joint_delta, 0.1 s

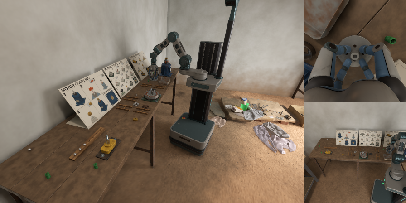R joints 81 -2 26 114 0 40 -2, 150 -517 24, 0 0 -100, 22 -97 0, 39, tips 0 -29 157, 29 0 157, 0 29 157, -30 0 157. Torso joints 567. Base. Camera 1525 419 617, -72 -50 -49, -57 82 -1

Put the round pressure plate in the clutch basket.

R500500501500501499499485t500511500i501500500m500488500r512500500 B500500500
